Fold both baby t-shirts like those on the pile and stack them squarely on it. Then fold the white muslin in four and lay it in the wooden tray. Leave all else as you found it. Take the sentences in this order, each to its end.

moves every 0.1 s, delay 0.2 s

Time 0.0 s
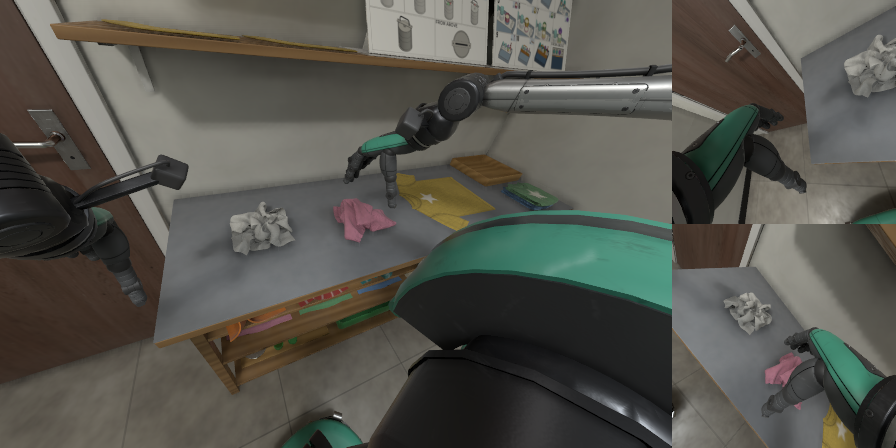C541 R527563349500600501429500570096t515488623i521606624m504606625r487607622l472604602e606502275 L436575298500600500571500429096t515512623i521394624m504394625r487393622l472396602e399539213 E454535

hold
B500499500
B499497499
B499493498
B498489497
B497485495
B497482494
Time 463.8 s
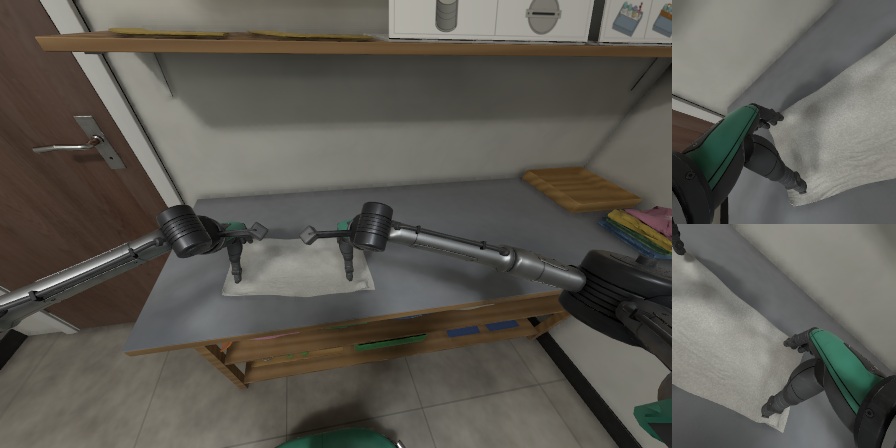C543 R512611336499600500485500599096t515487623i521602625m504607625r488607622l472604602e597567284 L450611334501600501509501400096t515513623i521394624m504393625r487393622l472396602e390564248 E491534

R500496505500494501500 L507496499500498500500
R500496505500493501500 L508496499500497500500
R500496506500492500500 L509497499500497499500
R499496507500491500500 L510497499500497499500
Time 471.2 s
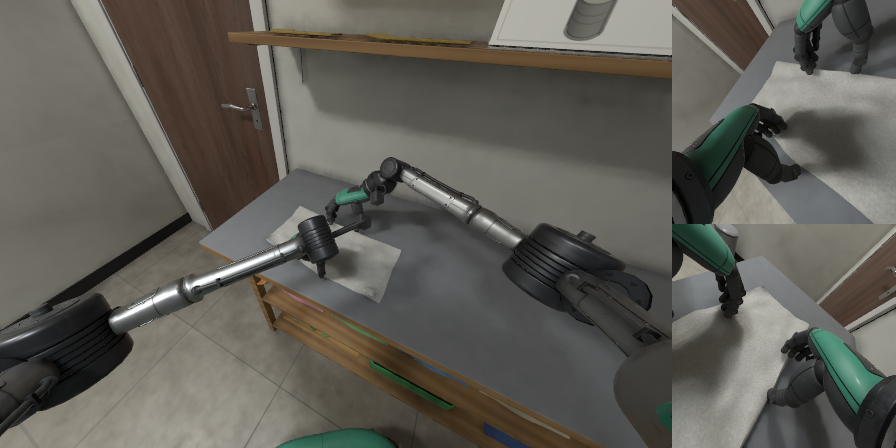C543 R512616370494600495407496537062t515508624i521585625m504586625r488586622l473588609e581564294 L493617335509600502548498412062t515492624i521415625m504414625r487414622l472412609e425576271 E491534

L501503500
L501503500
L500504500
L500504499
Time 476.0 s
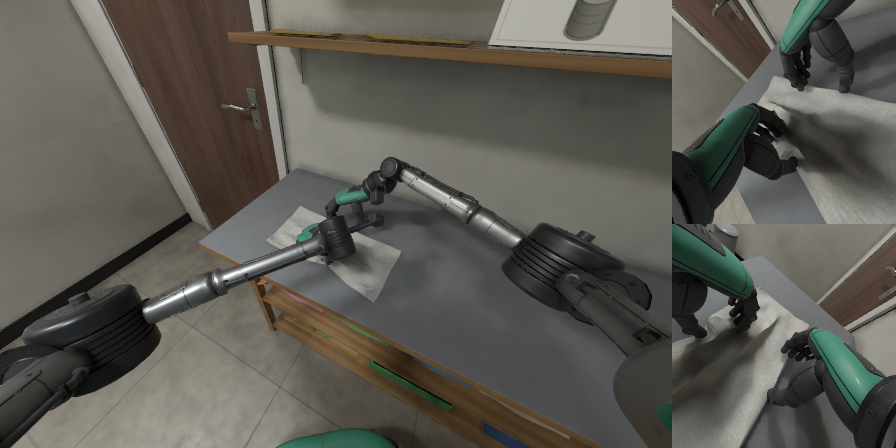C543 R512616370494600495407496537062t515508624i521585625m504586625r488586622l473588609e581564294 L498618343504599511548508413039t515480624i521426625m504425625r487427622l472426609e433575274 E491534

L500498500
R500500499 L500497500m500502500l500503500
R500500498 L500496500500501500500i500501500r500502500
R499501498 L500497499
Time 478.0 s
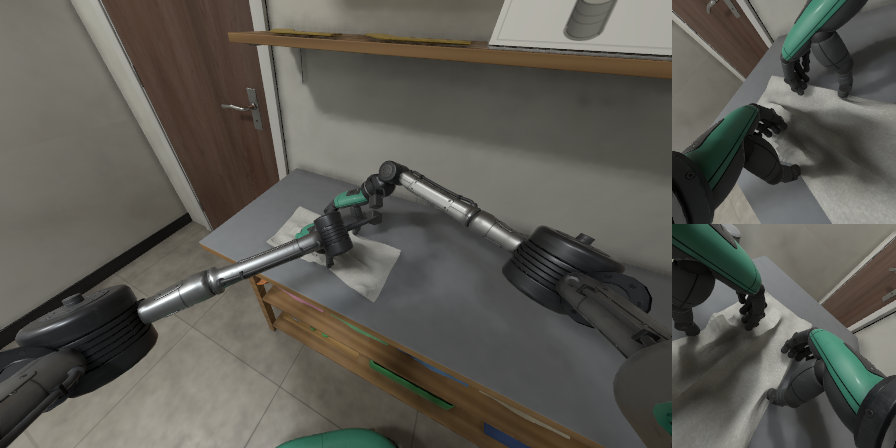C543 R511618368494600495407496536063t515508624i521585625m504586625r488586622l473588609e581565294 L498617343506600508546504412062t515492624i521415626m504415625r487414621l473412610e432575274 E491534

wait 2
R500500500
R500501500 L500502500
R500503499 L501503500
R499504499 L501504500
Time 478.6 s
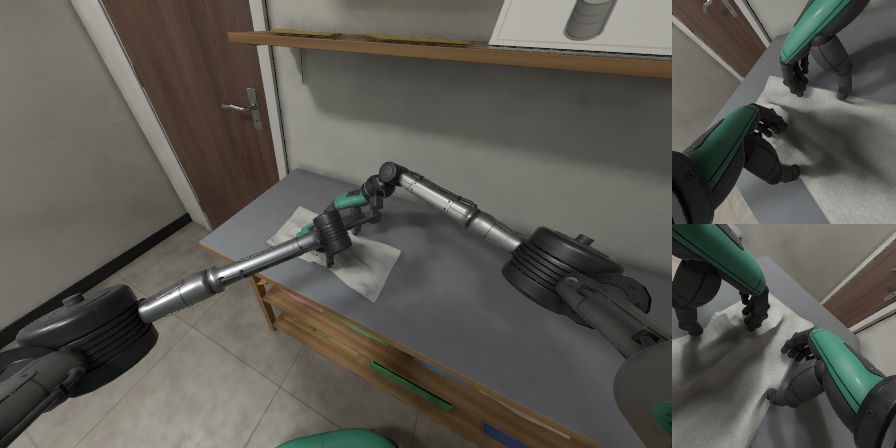C543 R511618368494600495406496535063t515508624i521585625m504586625r488586622l473588609e581566294 L498617343506600507546504411062t515492624i521415626m504415625r487414621l473412610e432575274 E491534

R500504500 L500504500
R500504500 L500505499t501500501
hold
R500505500 L500505500t501501501
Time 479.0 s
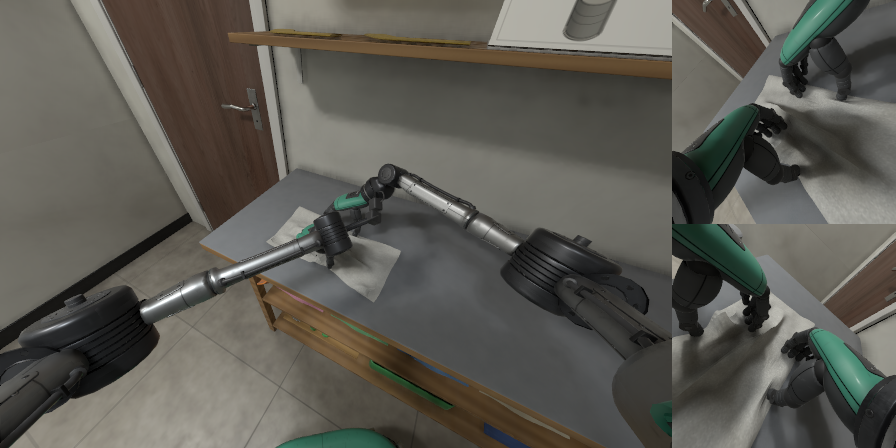C543 R511619368494600495406496535063t515508624i521585625m504586625r488586622l473588609e580566294 L498618343507600507546504411062t514491624i521415626m504415625r487414621l473412610e432576274 E491534

hold
Lt502502500
L500505500500500501500
Rt500501501
Lt502503500
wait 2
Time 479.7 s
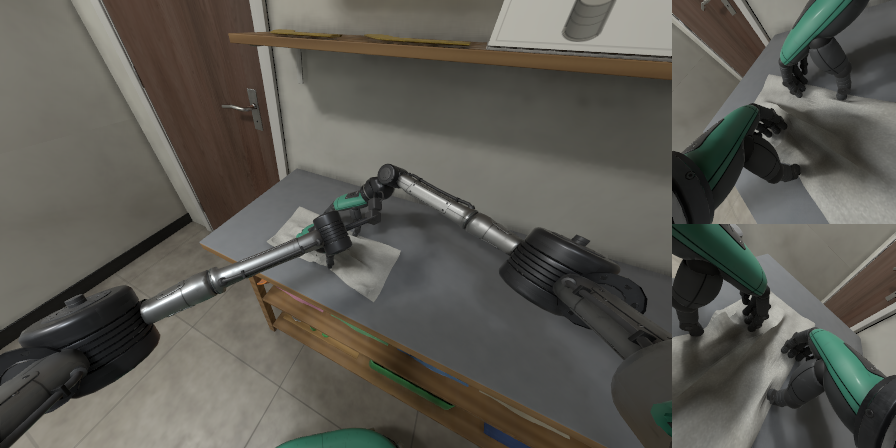C543 R511619368495600495406497535063t515508625i521585625m504586625r488586622l473588609e580566294 L498618343507600507546503411061t515491624i521415626m504415625r487414621l473412610e432576274 E491534

hold
Rt500501500 L500504500500500500500
R500505500500500500500 L500505500499500500500
L500504500498500500500
L501504500499500500500t502503501
hold
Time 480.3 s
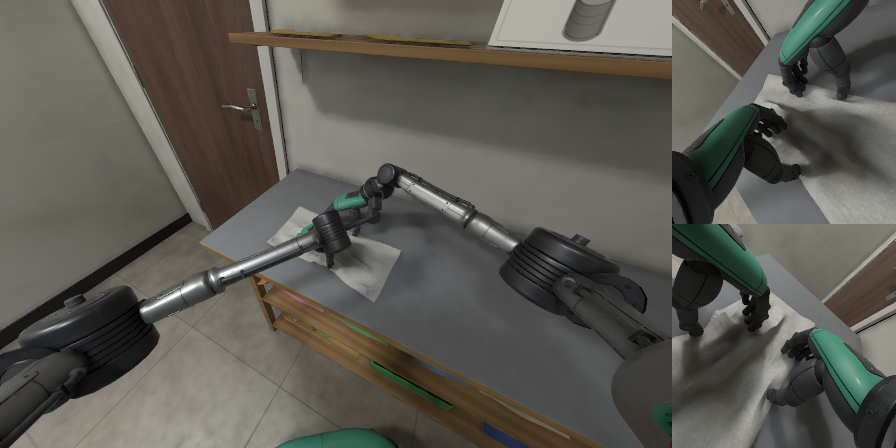C543 R511619368495600495406497535063t515508625i521585625m504586625r488586622l473588609e580566294 L498618343507600505546502411062t515491624i521415626m504415625r487414621l473412610e432576274 E491534

L501505500m499499501
Lt501503500
hold
Rt500502499 L500505499
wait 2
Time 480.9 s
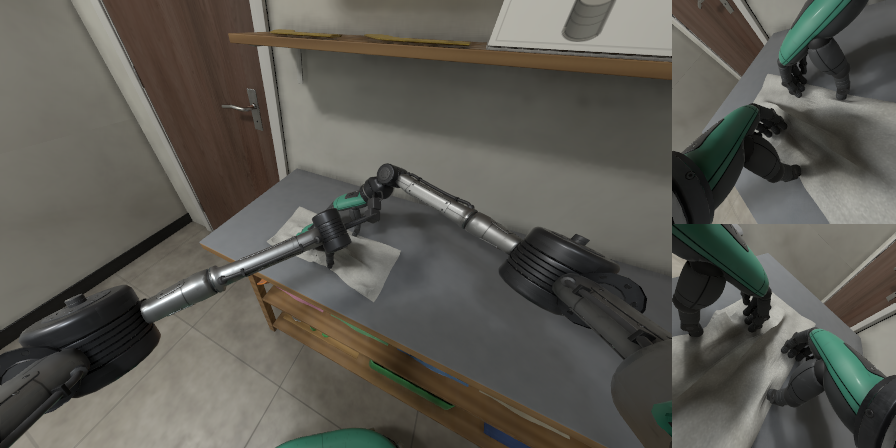C543 R511619368495600495406497535063t515508624i521585625m504586625r488586622l473588609e580566294 L498618344507600505546501411062t515492625i521415626m504415625r487414621l473412610e432576274 E491534

Rt500502500 Lm500498501
hold
Rt500508501i500494500m500495500r500494500l500494500 Lt500497500i500505500m500505500r500506500l500503500
R498504501t500513501i500488500m500489500r500489500l500488500 L498504500t500491500i500511500m500511500r500512500l500509500
R497504501i500488500m500488500r500488500l500488500 L497504500t500490500i500512500m500512500r500512500l500509499
R496505501t500501500i500489500m500488500r500488500l500489500 L496505500t500490500i500512500m500512500r500512500l500509499
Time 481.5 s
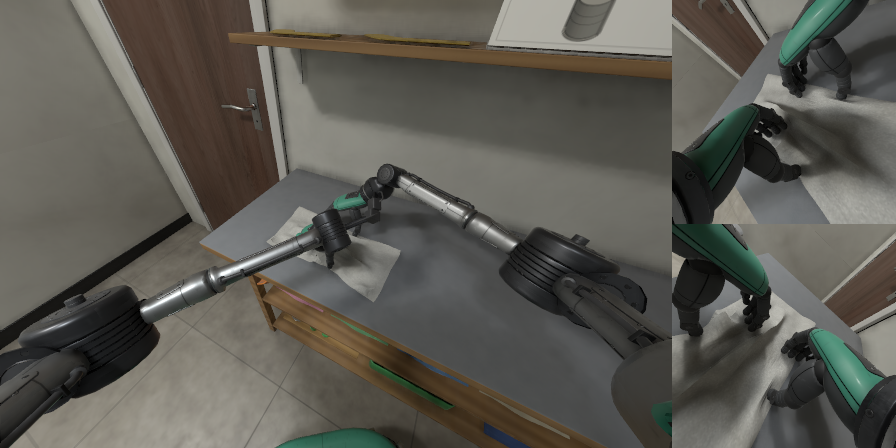C543 R511619368495600495406497535060t515508624i521583625m504583625r488583622l473585609e580566294 L498618343507600505546502411060t515492625i521417626m504416625r487416621l473414610e432576274 E491534

R496505502t500508499i500497500m500499500r500495500l500496500 L495505500t500490500i500506500m500505500r500505500l500509500
R496505502t501523496i500491498m500497499r500497500l500497500 L494505501t500490500i500504500m500505500r500504500l500505500
R496504502500500501500t503539491i500485496m500495498r500499500l500499500 L494505501t499493500m500501500r500502500l500504500
R496504501t503540488i500483495m500491497r500497500l500497500 L494505501t500486497i500509498m500505499r500507500l500507500
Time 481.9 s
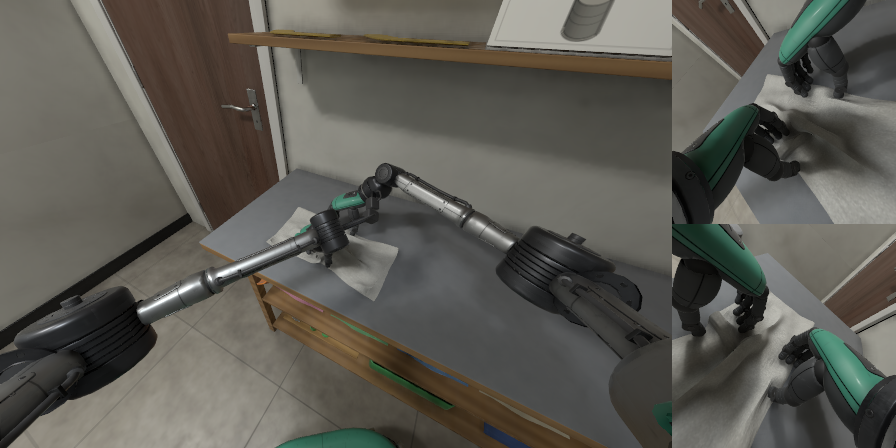C543 R510619369495600495406497535046t515511624i521571625m504573625r488571622l473573609e578566295 L497618343507600505546501411042t516485625i521430626m504428625r487429621l473426609e431576274 E491534

R496503501t503527490i499485496m500489498r500493500l500494500 L494505501501500501500t501471492i499517495m500509497r500508500l500508500
R496503501500500501500t501510497m500491499r500492500l500492500 L494504500t502462487i499522493m500512497r500507500l500508500
R497503502t500500501i500494499m500495500r500492500l500493500 L495503500t501473491i499515496r500505500l500505500
R498503501t500496503i500496500m500497501r500493500l500493500 L496503500t500492498i500507499m500506500r500506500l500506500
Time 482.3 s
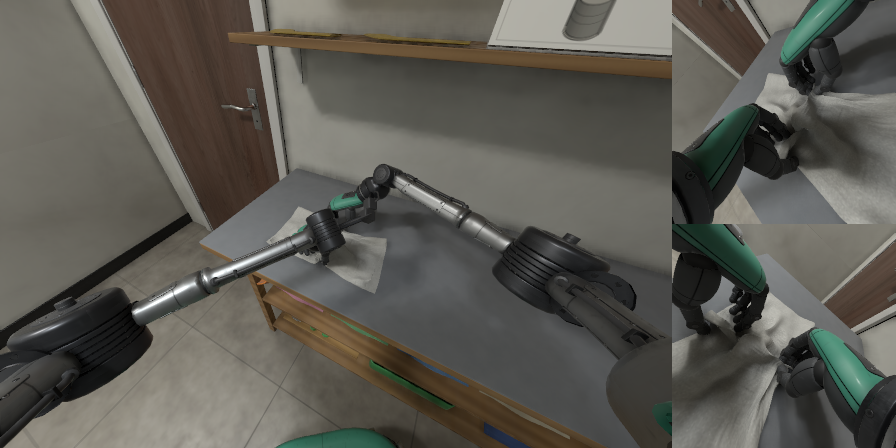C543 R508620369494600495406496535001t517545617i521559622m504564623r488567622l472569609e577566295 L495619343507600506546502411014t517467622i520442623m504435623r487436621l473434609e429576273 E491534

R499503501t499493503i500497500r500495500l500495500 L497503500t500501501i500506499m500502501r500506500l500506500
Rt499492504i500499501m500499502r500496500l500496500 L497504500t499503502i500505500r500506500l500506500
R500504501t498492503l500497500 Lt499505502i500504500m500501501r500505500l500505500
Rt498493503i500501501r500498500 Lt499506503i500502501m500500502r500504500
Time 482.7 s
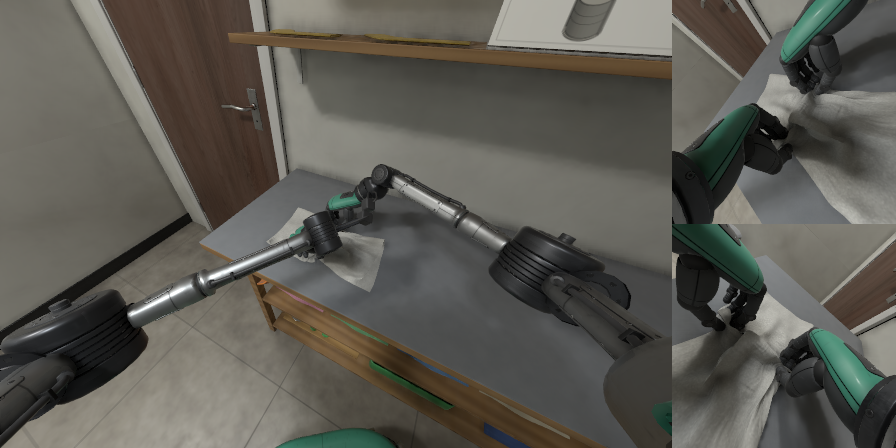C543 R507620369493600495406496535002t517541620i521557624m504560623r488558622l472560609e576566295 L494619343507600506545503411002t517460620i520445623m504442623r487442621l472441609e428576273 E491534

R501505500t498494503r500498500l500498500 Lt499505502m500500502r500504500l500503500
Rt498494502 L500505500t499504502
Rr500498500l500498500 Lm500500501r500503500l500503500
Rm500501501 Lt499504501m500500501
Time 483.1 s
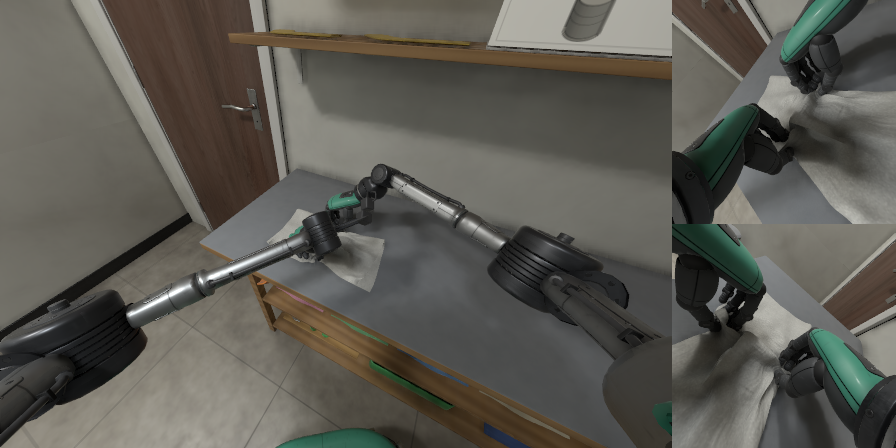C543 R507620370493600495406495535006t517538622i521558625m504559624r488556622l472558609e576566295 L494619344507600507546503411005t516465623i520447625m504443624r487448621l472446609e428576273 E491534

Lr500502500
Rt498494502
Rt498496501i500499500m500501501 Lt499503501i500501500m500500501
R502505500t499505499i500494499m500498500 L500505499t500493498i500506498m500503500
Rt501517494i500488496m500495499 Lt502481493i499512495m500506498
Rt502528487i499483493m500492497 Lt503471486i499518492m500509497l500501500
Rt502527487i499485493m500491497r500499500l501499500 Lt503471486m500508497r500501500
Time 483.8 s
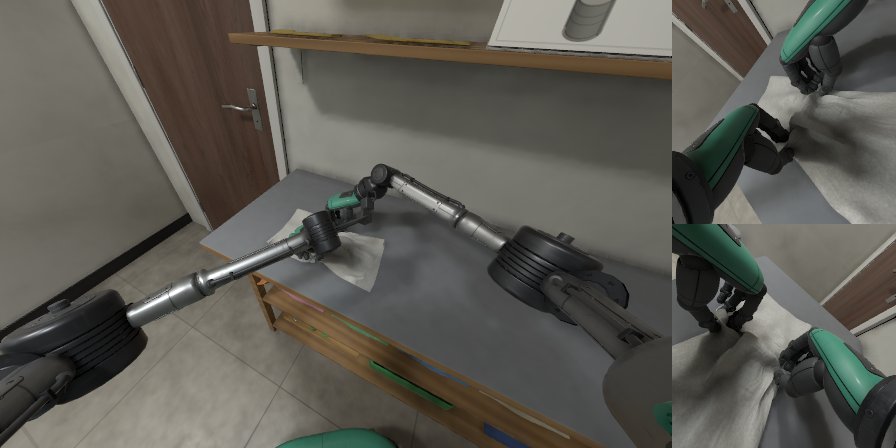C543 R507620370493600495406495535004t517538622i521555624m504558624r488554622l472556609e576566295 L494619344507600506546503411003t516464623i521449624m504445624r487451621l472448609e429576273 E491534

R501504500t502527487i499484493r500498500l501498500 L499504500i499519492m501508497l500502500
Ri500483493m501491497 Lt504471486m501508497r500502500
R502505501t503527486i499482492m501490496r500497500l500497500 Lt504470486i499520491m501509497l500502500
Rt502527486i497481492r500497500 Li497520490
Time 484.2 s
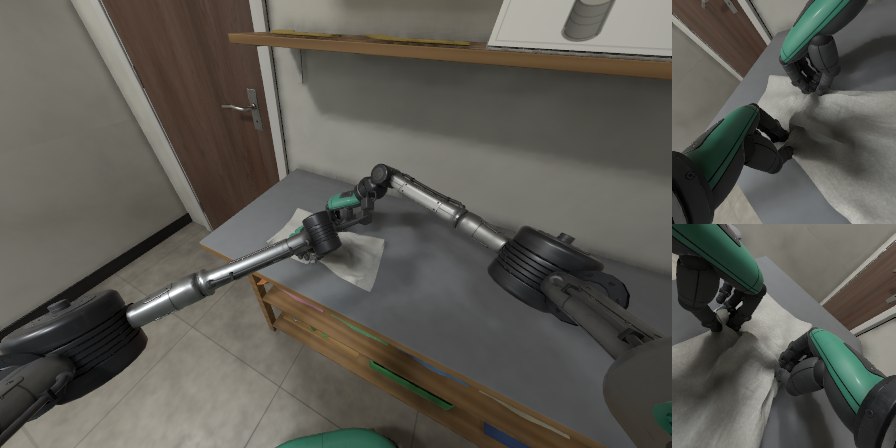C543 R507620369493600495406495535000t517541622i521555624m503556624r488553622l473555609e576566295 L494619343507600506546503411000t516463622i521449625m504448624r487451621l472450609e428576273 E491534

Rm501489496l500497500 Lt503469485i497521490m500510496
Ri494484493 Li498522490
R502505501t504526486i496482492m501489496r500498500
Rt505527486i498481491l500499500 Lt503468484m501510496
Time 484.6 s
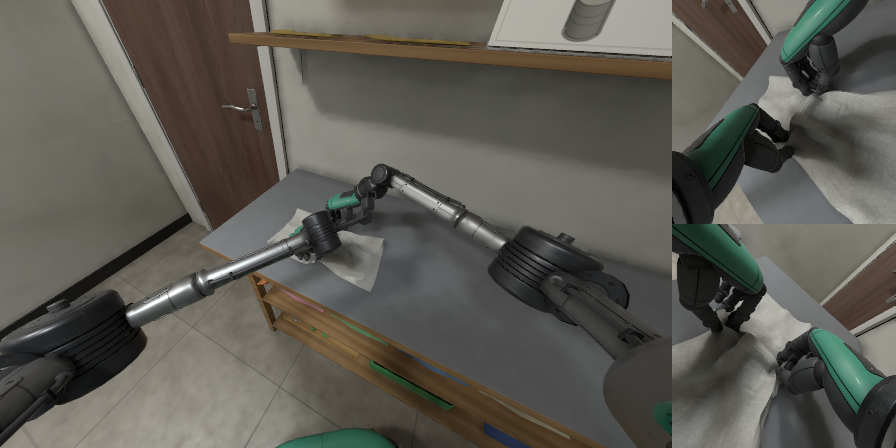C543 R507620370493600495406495535000t515543621i523554625m504556624r488550622l472552609e576566295 L494619344507600507546503411000t516462623i521449626m504448624r487453621l472451609e428576273 E491534

Ri499480491 Li498523489
Rm500489496l500499500 Lm500510496
hold
Rm501489495r500499499 Lt503467484i498523489
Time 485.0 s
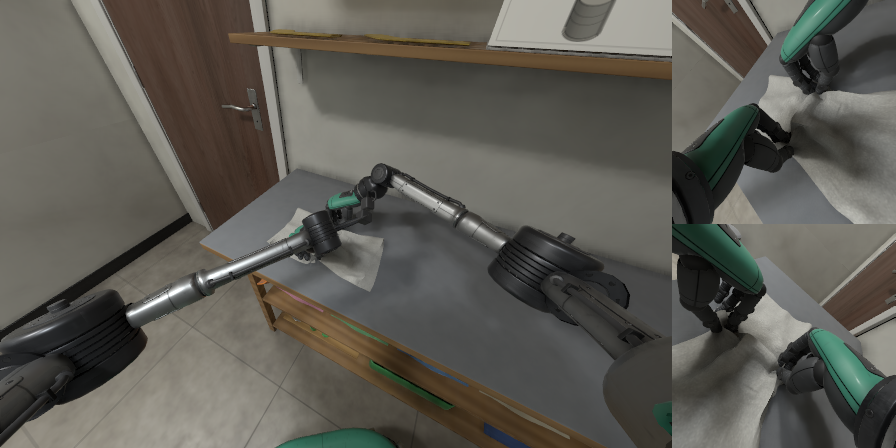C543 R507619370493600496406495535000t514543622i521554625m504555625r488549622l472551609e576566295 L494618344507600507546503411000t516462623i521449626m506449624r487453621l472451609e428576273 E491534

Rt505528485i498479490l500499500 Lm502510496
Rr500499500
R502505500m501489495 L499505499t504466483
R502503500 L500503499
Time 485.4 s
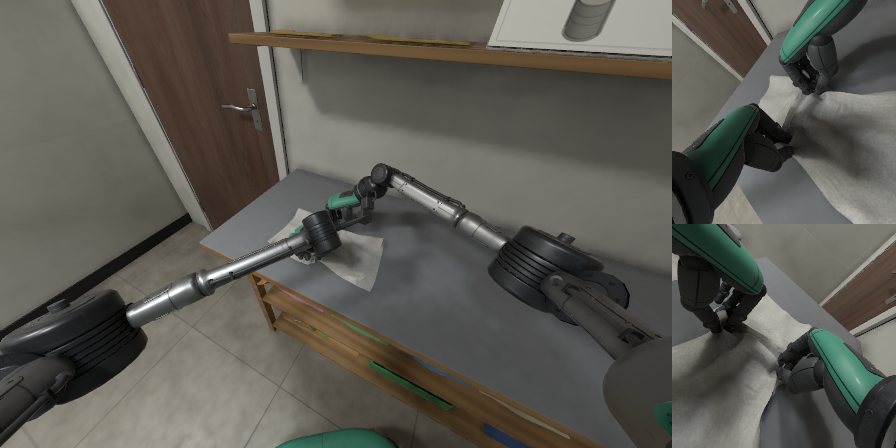C543 R507619370493600496406495535000t514543622i521554625m504554625r488548621l472550609e576566295 L494618344507600506546503411000t516462623i521449626m504450625r487453621l472451609e428576273 E491534

R502501500 L500501499
R502498500 L499498498
R501495500 L499495497
R501492501 L499492497i497524488m498511494
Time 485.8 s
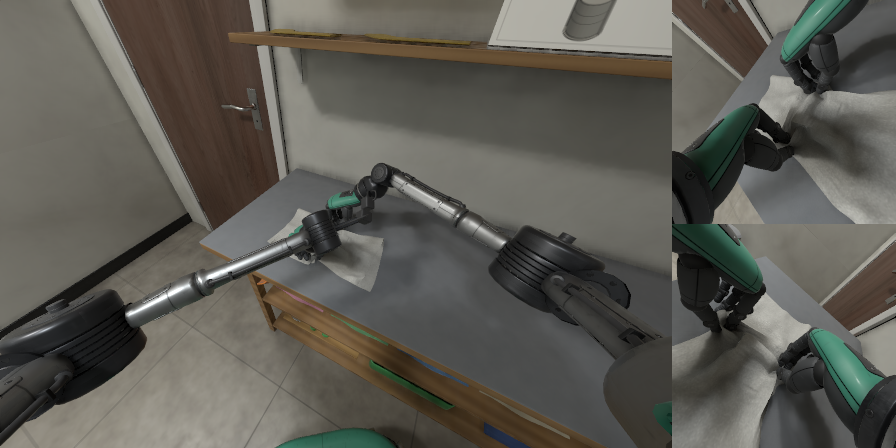C543 R507619369493600495406496535000t514543622i521554626m505555625r488548622l472549609e577566295 L494618343507600506546502411000t517462624i521449626m507450625r487453621l472451609e428576272 E491534

R500491500 L499491498501500501500
R500491500 L498492498
R500492500 L498493498
R500494500 L499494499
